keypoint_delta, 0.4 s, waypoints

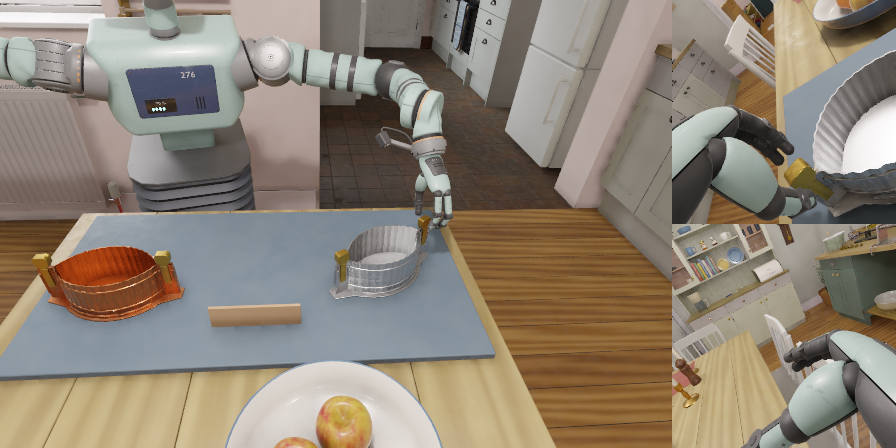R -574 219 569, 74 38 -55, -61 7 -79, 81, tips 13 -10 103, 18 89 104, 3 90 105. L 185 451 640, -7 100 -6, -42 3 91, 37, tips 13 -15 105, 18 -64 105, 3 -64 105. Base. Camera 562, 2 59 80, 100 -3 0

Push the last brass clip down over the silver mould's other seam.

R500500500 L531449533495500512506499489t500507500i500494500m500495500 B500500500
